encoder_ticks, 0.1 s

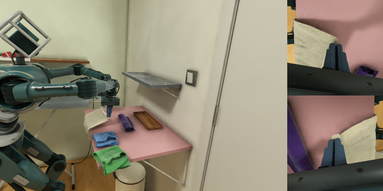R joints 98 25 -100 85 102 -87 -32, 489 -101 81, -10 0 -99, -99 0 10, 2. L joints 98 27 -100 85 103 -87 -33, 490 111 82, -10 0 -99, 99 -1 -10, 3. Torso joints 329. Base. Camera 269 -1091 490, 41 88 -26, 91 -41 7
3158,2336,906,3011,3214,1059,1680,2,3160,2354,905,3018,3215,1061,1667,3,329,0,0,2048

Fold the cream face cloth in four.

3157,2301,899,2918,3214,1059,1623,1,3152,2318,910,2924,3207,1055,1613,1,328,0,0,2048
